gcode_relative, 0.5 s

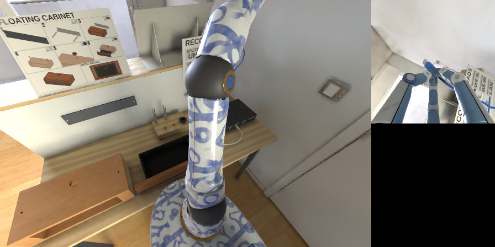R 477 -518 1565, 67 -74 1, 0 -2 -100, 0, tips 0 -3 145, 7 4 146, -7 4 146. Base. Camera 5 108 1567, 55 -37 -75, -55 -83 0

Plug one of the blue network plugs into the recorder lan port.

G91 G1 X0.3 Y0.6 Z-2.3 A0.2 B0.4 C0.2 S42.3
